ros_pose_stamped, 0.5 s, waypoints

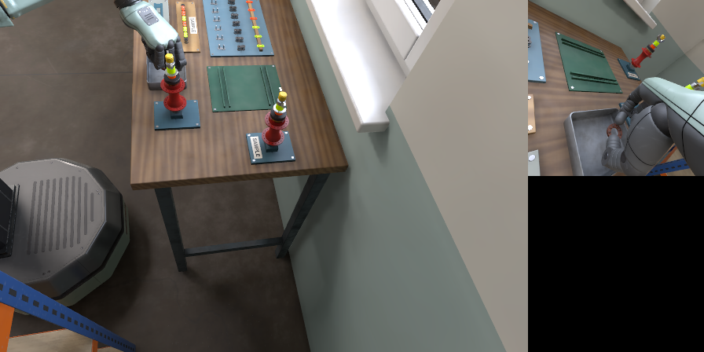R 533 67 818, 1 -12 -99, 64 -76 10, 11, tips 23 34 130, 24 74 131, 8 54 76, -14 52 67. Base. Camera 529 -666 1467, 23 48 -85, 96 -24 13
pose: {position: {x: 0.5329, y: 0.0669, z: 0.8180}, orientation: {x: 0.939, y: 0.339, z: -0.016, w: 0.060}}
gripper: {position: 0.0108}
thumb: {thumb_x: 0.0229, thumb_y: 0.0342, thumb_z: 0.1297}
index: {index_x: 0.0236, index_y: 0.0743, index_z: 0.1311}
middle: {middle_x: 0.0083, middle_y: 0.0540, middle_z: 0.0761}
ring: {ring_x: -0.0136, ring_y: 0.0518, ring_z: 0.0675}
base: {forward: 0.0000, left: 0.0000, turn_left: 0.000}

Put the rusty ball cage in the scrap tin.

pose: {position: {x: 0.5326, y: 0.0703, z: 0.8011}, orientation: {x: 0.939, y: 0.339, z: -0.016, w: 0.060}}
gripper: {position: 0.0000}
thumb: {thumb_x: 0.0229, thumb_y: 0.0394, thumb_z: 0.1270}
index: {index_x: 0.0246, index_y: 0.0667, index_z: 0.1278}
middle: {middle_x: 0.0084, middle_y: 0.0532, middle_z: 0.0768}
ring: {ring_x: -0.0135, ring_y: 0.0518, ring_z: 0.0674}
base: {forward: 0.0001, left: 0.0000, turn_left: 0.000}
